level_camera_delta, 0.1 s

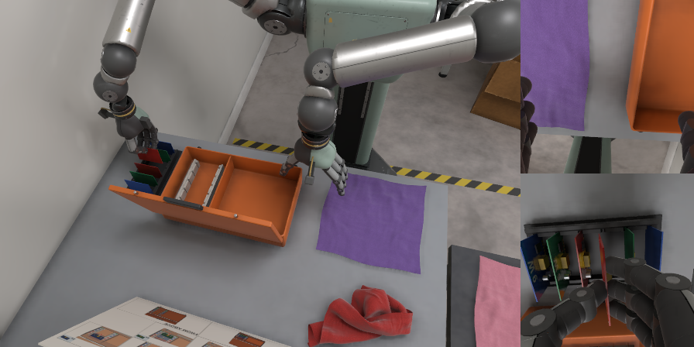R -405 783 636, -1 100 -1, 28 1 96, 0, tips 0 -8 144, 23 6 146, 0 6 146, -23 6 146. L 66 741 478, 0 100 0, -96 0 29, 126, tips 0 76 145, 23 -74 147, 0 -74 147, -23 -74 147. Base. Camera 896, -7 83 55, 100 9 0

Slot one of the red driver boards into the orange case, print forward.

R500485499t500520489i500490496m500490496r500490496 L500500500 B500500500
